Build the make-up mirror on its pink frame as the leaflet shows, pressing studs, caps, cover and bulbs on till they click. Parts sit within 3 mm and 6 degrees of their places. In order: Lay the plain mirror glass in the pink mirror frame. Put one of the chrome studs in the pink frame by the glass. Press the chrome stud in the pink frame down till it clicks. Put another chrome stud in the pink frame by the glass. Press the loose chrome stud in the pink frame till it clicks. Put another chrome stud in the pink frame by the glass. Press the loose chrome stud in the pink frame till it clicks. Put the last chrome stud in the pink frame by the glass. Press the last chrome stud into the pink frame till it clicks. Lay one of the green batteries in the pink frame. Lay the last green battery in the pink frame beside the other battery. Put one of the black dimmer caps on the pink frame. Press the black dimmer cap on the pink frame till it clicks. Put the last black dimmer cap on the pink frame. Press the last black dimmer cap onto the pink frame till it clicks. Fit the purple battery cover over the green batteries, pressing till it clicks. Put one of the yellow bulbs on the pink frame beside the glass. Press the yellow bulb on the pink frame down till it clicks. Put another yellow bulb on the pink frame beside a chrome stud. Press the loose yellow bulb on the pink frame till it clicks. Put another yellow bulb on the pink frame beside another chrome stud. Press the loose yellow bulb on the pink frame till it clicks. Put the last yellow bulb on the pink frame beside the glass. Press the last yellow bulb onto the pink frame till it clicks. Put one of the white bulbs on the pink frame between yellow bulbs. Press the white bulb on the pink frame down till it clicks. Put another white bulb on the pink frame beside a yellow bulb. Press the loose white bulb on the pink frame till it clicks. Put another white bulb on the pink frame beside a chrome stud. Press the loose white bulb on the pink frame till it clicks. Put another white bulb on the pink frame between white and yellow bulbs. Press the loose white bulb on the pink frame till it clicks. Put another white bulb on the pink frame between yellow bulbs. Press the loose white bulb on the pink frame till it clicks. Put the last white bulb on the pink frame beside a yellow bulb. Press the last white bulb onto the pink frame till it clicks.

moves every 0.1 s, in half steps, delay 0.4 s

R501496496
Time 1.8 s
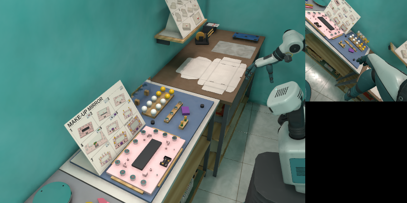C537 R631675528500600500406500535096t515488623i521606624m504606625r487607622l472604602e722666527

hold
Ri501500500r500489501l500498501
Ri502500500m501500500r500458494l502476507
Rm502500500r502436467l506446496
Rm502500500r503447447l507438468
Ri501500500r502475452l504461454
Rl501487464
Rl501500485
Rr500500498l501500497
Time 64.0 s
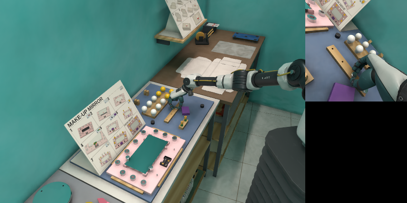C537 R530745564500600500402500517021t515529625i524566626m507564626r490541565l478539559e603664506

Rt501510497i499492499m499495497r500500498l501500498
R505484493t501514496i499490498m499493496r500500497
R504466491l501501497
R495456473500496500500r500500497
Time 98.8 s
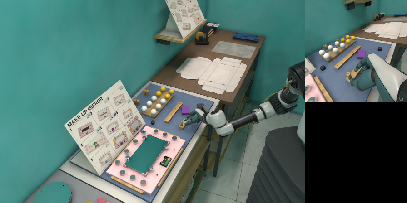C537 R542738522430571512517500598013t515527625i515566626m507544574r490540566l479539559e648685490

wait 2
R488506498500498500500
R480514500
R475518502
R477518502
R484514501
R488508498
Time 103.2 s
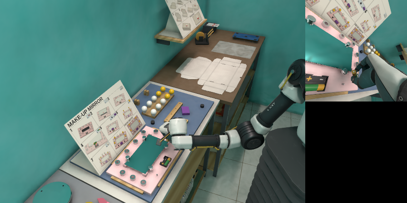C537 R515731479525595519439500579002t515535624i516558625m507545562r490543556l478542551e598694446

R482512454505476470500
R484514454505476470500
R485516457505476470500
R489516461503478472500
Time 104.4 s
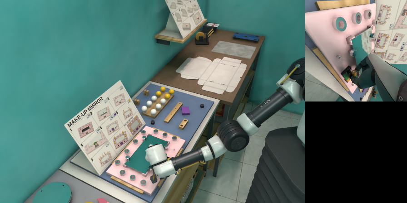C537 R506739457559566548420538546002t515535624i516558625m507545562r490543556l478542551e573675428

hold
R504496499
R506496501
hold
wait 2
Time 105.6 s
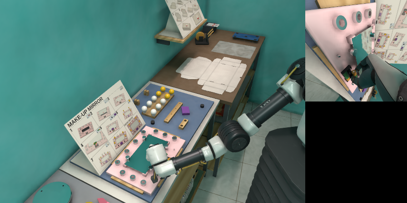C537 R506739457559566548420538547002t515535624i516558625m507545562r490543556l478542551e574675428

R502506498
R502506498
R502504498
R502502498
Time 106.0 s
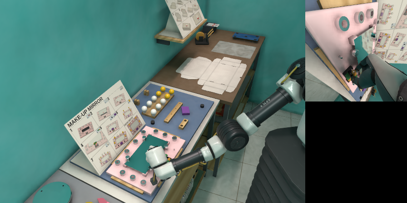C537 R506740456560564548421537548002t515535624i516558625m507545562r490543556l478542551e572674427

hold
hold
R502498498500498500500t503512497i502488496
Rt501504499i501496499
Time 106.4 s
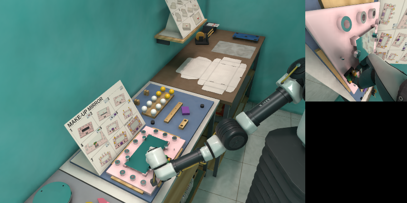C537 R506742456559564548421537548002t515535624i516558625m507545562r490543556l478542551e571672427

Rt500499500i500501500
R504496499500500502500t500497500i500503500
R504486501496502509500t500496500i499504500
R506476503495502517500
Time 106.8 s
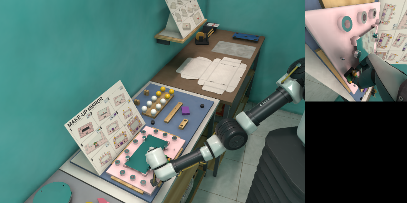C537 R506742456559564549420537548002t514534624i516558626m507545562r490543556l478542551e571672427

R507472505491502527500i499503500m500500501r500500501l500500501
R507472505490502533500t501506500i501494500m499498512r500497510l501497509
R507478505490504533500t501506500
R506486501490504531500
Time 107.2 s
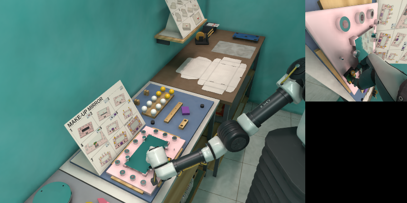C537 R506741456557568547419535547007t514531624i515561626m507545562r490543556l478542551e573675428

R504494501492504525500t501505500i501493499
R504496499495502517500t500504500i500494499
R504500501498502510500t500504500i500495500
R504506499t500504500
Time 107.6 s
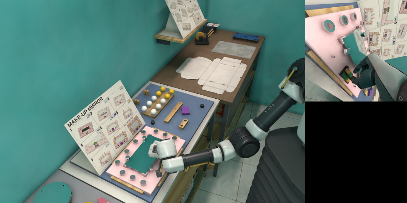C537 R507737457541582541414520547000t515535624i516557626m506543573r490540565l479539559e586686430

R502510500t500502500i500499500
R502512500t501509497i502491497m500500499r500500499l500500499
R504510501t502518493i504481492m500500497r500500497l500500497
R504512499t502520492i504479491l501500497
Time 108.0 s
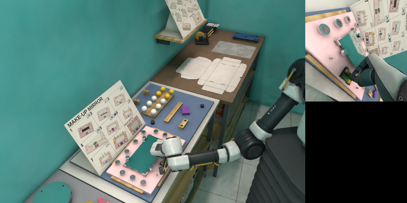C537 R507738457532587537413512548000t515539625i516552626m506543574r490540566l479539560e592690431

R506516499t504527487i506473486m501500497r500500497
R508520499t504527487i505472486m501500497r500500497l501501497
Rm500500497
R509520497t505524489i505476488m500500497r500500497
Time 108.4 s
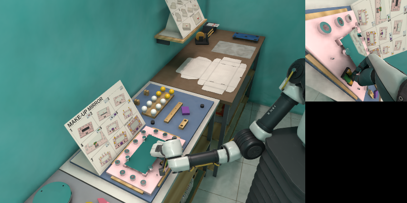C537 R507740458532587537413511548000t514541624i517551625m506543572r490540564l479539558e592690431

Rt505522491i504479490m500500497r500501497l500500498
Rt505517493i503485493m500500497l500500498
Rt504511496i502491496m500501498l500501499
R511510496t504507498i501494498m500501500r500501501l500500501
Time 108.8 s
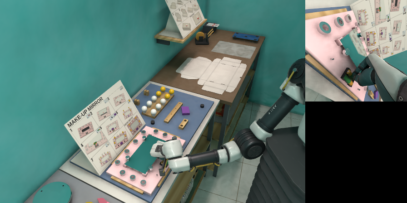C537 R506740458531587538413510548000t512541624i517549625m506543569r490540561l479540555e592690431

R507496495m500500502r500501502l500500502
R503488494m500500503r500500503
R501484494m500500503l500500502
R501488494m500500502
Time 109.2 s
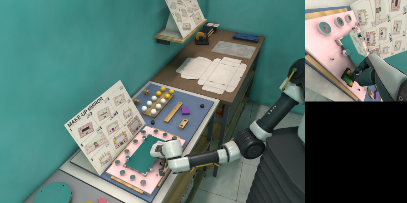C537 R506740458531587538413510548000t512541624i517550625m506544566r490541558l479541553e592690431

R503498496t502509497i501492497
R504508499t502510497i501491497
R506512501t503512496i502490496
R506514501t503513496i502488496m500500499l501500499
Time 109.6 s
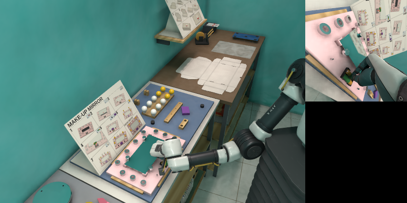C537 R507739458532587537413512548000t513540624i517550625m506544568r490541561l478540555e592690431

R508518501t503514495i502487495r500500499
R508518501t503515495i502486494
Rt502505499i500499499
Rt503509498i501495498m500500502r500500502l500499501
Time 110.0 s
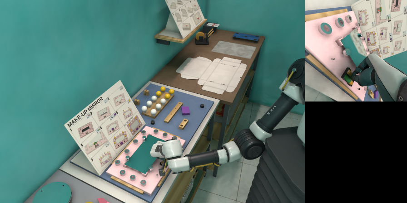C537 R507740457532587537413511548000t513541624i517550625m506544569r490541561l478540556e592690431

Rt504515496i503487495m500500501r500500501l500500501
Rt503510497i501491497
R508512499i500491497
R509500495
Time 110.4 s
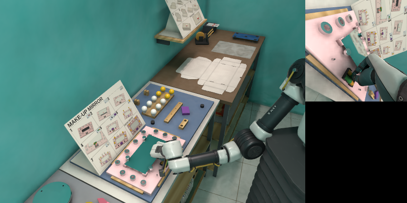C537 R507741458531587538413510548000t512540624i517550625m506544569r490541561l479540555e592690431

R511482498
R508462499t504506498i501494498m500500501r500500501
R504446499i501495498l500499501
R502450498m500500502
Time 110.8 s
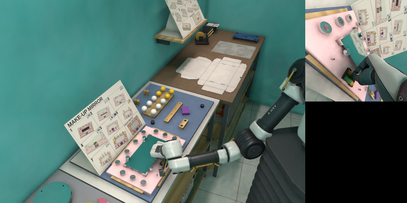C537 R507741458531587537413511548000t512542624i517550625m506544570r490541562l479540556e592690431

R502464498t503503500i500501500m500500502r500500502l500499502
R500480498m500500502
Rm500500502r500500502l500500502
Rr500500502
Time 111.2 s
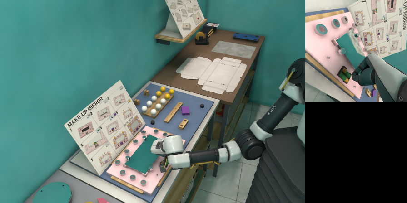C537 R508733458532587537413511548000t512540625i517549625m506544570r490541563l479540557e593691431

hold
Rt502504499m500500501
hold
Rt502503499i500503501
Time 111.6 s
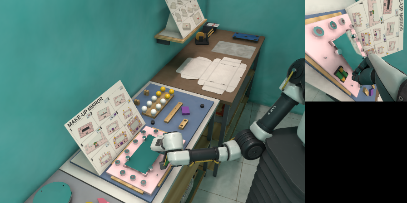C537 R507730458532587537413512548000t513539625i517550625m506544573r491541565l478539559e593690430

Rt502494501i499514503m499500508
Rt500475502i500532504m498510530
Rt502464501i504547500m499538547
Rt502463499i504543497m500560541
Rt502471497i505524497m502553522
Rt500481496i504513497m502526504
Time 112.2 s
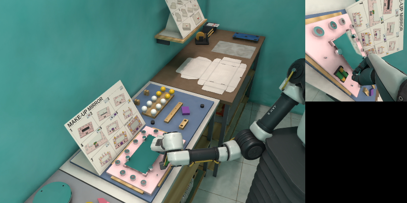C537 R507730458532587537413512548000t514537626i517555627m506543578r491541566l478539559e592690430

Rt499489497i503507498m501510499
hold
Rm500504500
hold
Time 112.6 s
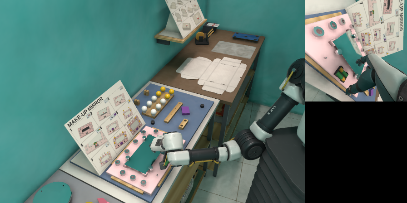C537 R507730458532587537413512548090t516496625i521600626m506601626r491541566l478539559e592690430

hold
R511498518499506504500t500515501i500489501m500488500
R523500541499514506500t500516501i500488501
R537504566499522508500t500515501i500487501m500488500
R545506581498528510500t500512500i500489500m500488500
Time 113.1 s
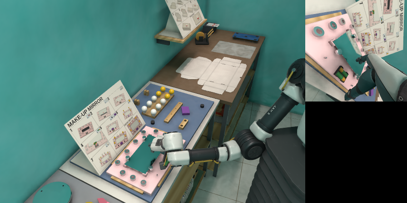C537 R507730458532587537413512548096t515488623i523606624m506606625r491541566l478539559e592690430

R551506592498532512500t500514500i500489500m500488500
R552506595498532512500t500513500i500490500m500488500
R554506595500532512500t500511500i500489500m500488500
R552506595500532512500t500509500i500488500m500488500
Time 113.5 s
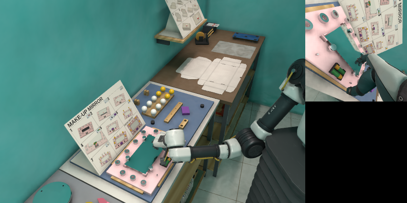C537 R511731465532588534417509556076t515503624i523594626m506595625r491541566l478539559e595692436

R554506597500534514500t500502500i500490500m500493500
R554504597498534514500t500502500m500495500
R554504595498532512500m500499500
R554504595500532512500t501506499i500497499m500496499r500500499l501500499
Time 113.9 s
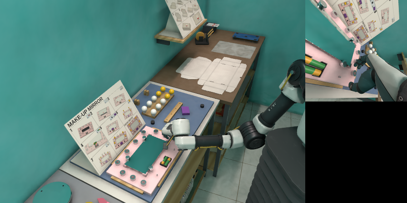C537 R522733485531592525432503573048t515517624i523581626m506580625r491541566l478539559e603696451

R557504593500534512500t500502500i500498500m500499500r499500500l501500500
R556504595500534512500t501506499i500496499m500496499r500500499l500500499
R556504595498534512500t500499500i500501500m500500501r500500501l500500501
R555504593498532512500
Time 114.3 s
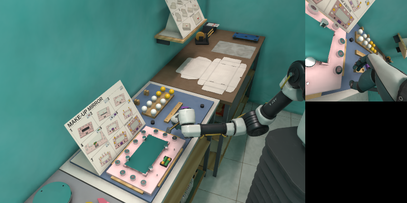C537 R531735503528595517448499586036t515521625i523571626m506572625r491541566l478539559e612695469

R555502593500532512500
R557500593500534514500
R559500594500534514500
R559500594500534514500
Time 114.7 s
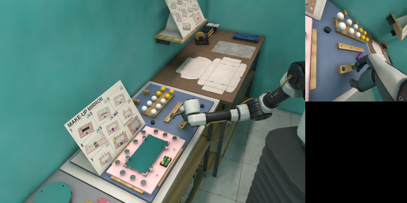C537 R544737525522597510474496596027t515526624i523568625m506569625r490541565l479539559e621688487

R559500592498536512500
R556498585498536514500
R551496576500532512500
R545496565500528512500
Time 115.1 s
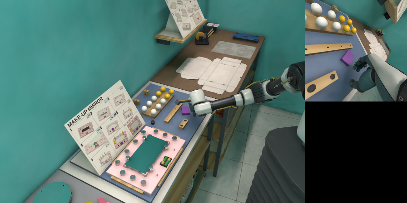C537 R556738545514599504498496600031t515524624i523570625m506570626r490541566l479539560e629675503

R534496547499522508500
R523494530499516506500
R512494514
hold
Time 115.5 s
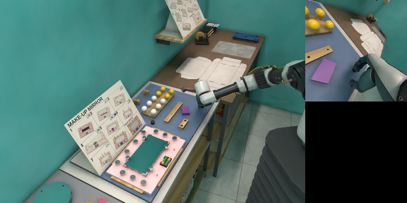C537 R567739563505600501523498597031t515524624i523570625m506570626r490541566l479539560e632662514

hold
hold
hold
hold
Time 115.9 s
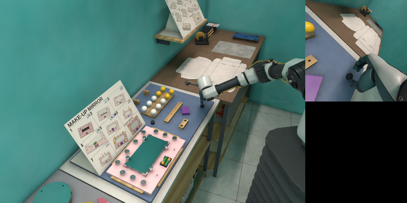C537 R572739571500600500534501594031t515524624i523570625m506570626r490541566l479539560e633656517

R499496496
hold
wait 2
R501506496
R501520496502498500500
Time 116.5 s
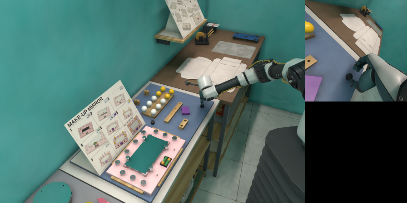C537 R572739571500600500534500594031t515524624i523570625m506570626r490541566l479539560e633657517

R501528496
R500526498
R500518498
R501512496
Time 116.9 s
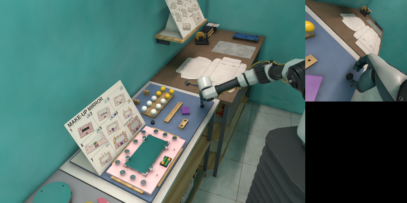C537 R572740571500600500534500594031t515524624i523570625m506570626r490541566l479539560e632658516

hold
R500500498t500504500i500496500m500494499
R500496500500502500500
Ri500496500
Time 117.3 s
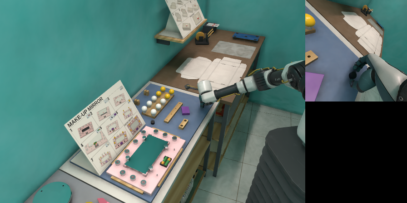C537 R572746571500600500533500594031t515524624i523570625m506570626r490541566l479539560e631665512

Rt500503500i500496500m500495500
Rt500503500i500496500m500496500
Rt500503500i500496500m500496500
Rt500499500i500495500m500501500
